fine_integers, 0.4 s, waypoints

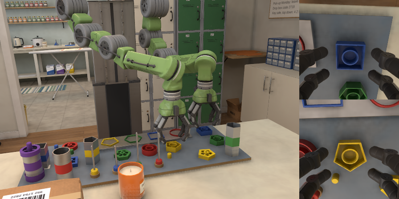R 565 129 922, 0 0 -100, 0 100 0, 57, tips 18 -37 147, 18 36 146, -18 36 146, -18 -36 146. L 470 299 922, 0 0 -100, 0 100 0, 60, tips 18 38 147, 18 -38 146, -18 -38 146, -18 38 146. Base. Camera 1380 -141 1335, -93 21 -30, 23 97 -3
56530,12868,92171,9,31381,18,5700,1842,-3664,14681,1842,3636,14648,-1842,3637,14648,-1842,-3637,14647,47017,29877,92201,52,-31386,-42,6020,1843,3833,14660,1842,-3787,14626,-1842,-3788,14626,-1842,3784,14620,0,0,0

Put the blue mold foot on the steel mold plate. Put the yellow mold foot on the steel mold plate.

56709,12976,89012,141,31389,5,5751,1842,-3650,14680,1842,3658,14678,-1842,3658,14678,-1842,-3659,14678,47199,29991,89029,-89,-31429,-71,6030,1843,3876,14687,1842,-3819,14630,-1842,-3819,14630,-1842,3817,14623,0,0,2
